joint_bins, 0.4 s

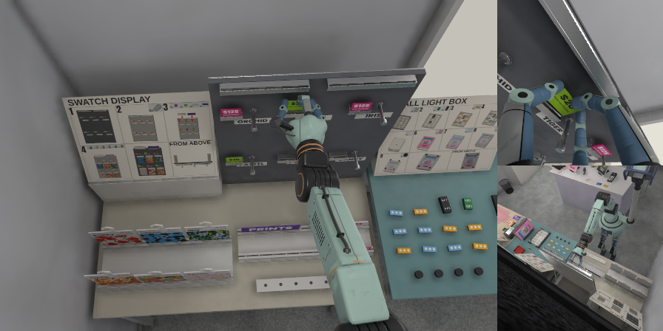R joints -5 23 89 13 -17 53, 767 45 570, 98 2 -19, 10 -90 42, 36, tips 0 -37 147, -6 -3 134, -29 18 147. Torso joints 309. Base. Camera 207 200 1425, 41 -2 -91, -5 -100 0

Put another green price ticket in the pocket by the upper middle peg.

128 128 129 129 126 129 37 128 128 128 128 128 128 128 128 128 128 128 128 128
